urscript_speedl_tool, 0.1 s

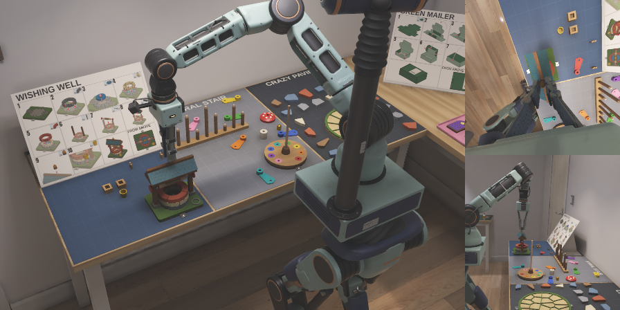R -179 960 1227, 1 100 0, -50 0 87, 14. Base. Camera 1957, 0 62 78, 100 0 0

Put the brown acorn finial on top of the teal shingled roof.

speedl(in_tool([0.005, -0.002, 0.025, 0.00, 0.00, 0.00]), a=5)
rq_move(255)
set_base([0.000, 0.000, 0.00])
